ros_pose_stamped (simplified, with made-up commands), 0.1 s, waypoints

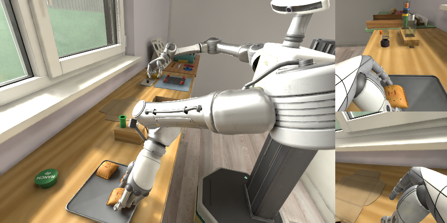R 684 -225 127, -20 68 -71, 98 10 -18, 23, tips 14 24 134, 16 78 136, 7 47 80, -11 44 71. L 560 550 27, 52 12 -85, 26 -96 3, 30, tips 13 -19 134, 16 -82 135, 7 -47 80, -11 -44 71. Base. Camera 400 825 468, 15 -86 -48, -98 -21 7
right_pose: {position: {x: 0.6840, y: -0.2254, z: 0.1275}, orientation: {x: -0.644, y: -0.663, z: -0.187, w: 0.333}}
right_gripper: {position: 0.0225}
right_thumb: {thumb_x: 0.0142, thumb_y: 0.0238, thumb_z: 0.1338}
right_index: {index_x: 0.0160, index_y: 0.0783, index_z: 0.1359}
right_middle: {middle_x: 0.0066, middle_y: 0.0468, middle_z: 0.0799}
right_ring: {ring_x: -0.0106, ring_y: 0.0435, ring_z: 0.0713}
left_pose: {position: {x: 0.5600, y: 0.5497, z: 0.0267}, orientation: {x: -0.952, y: -0.131, z: -0.274, w: 0.023}}
left_gripper: {position: 0.0297}
left_thumb: {thumb_x: 0.0134, thumb_y: -0.0189, thumb_z: 0.1341}
left_index: {index_x: 0.0165, index_y: -0.0824, index_z: 0.1353}
left_middle: {middle_x: 0.0066, middle_y: -0.0470, middle_z: 0.0798}
left_ring: {ring_x: -0.0110, ring_y: -0.0438, ring_z: 0.0711}
base: {forward: 0.0000, left: 0.0000, turn_left: 0.000}

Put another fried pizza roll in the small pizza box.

right_pose: {position: {x: 0.6839, y: -0.2258, z: 0.1275}, orientation: {x: -0.644, y: -0.663, z: -0.187, w: 0.333}}
right_thumb: {thumb_x: 0.0146, thumb_y: 0.0239, thumb_z: 0.1338}
right_index: {index_x: 0.0159, index_y: 0.0778, index_z: 0.1358}
right_middle: {middle_x: 0.0065, middle_y: 0.0470, middle_z: 0.0786}
right_ring: {ring_x: -0.0106, ring_y: 0.0438, ring_z: 0.0717}
left_pose: {position: {x: 0.5600, y: 0.5496, z: 0.0263}, orientation: {x: -0.952, y: -0.131, z: -0.274, w: 0.023}}
left_gripper: {position: 0.0140}
left_thumb: {thumb_x: 0.0133, thumb_y: -0.0223, thumb_z: 0.1331}
left_index: {index_x: 0.0164, index_y: -0.0782, index_z: 0.1344}
left_middle: {middle_x: 0.0066, middle_y: -0.0470, middle_z: 0.0768}
left_ring: {ring_x: -0.0110, ring_y: -0.0438, ring_z: 0.0680}
base: {forward: -0.0001, left: 0.0004, turn_left: 0.000}
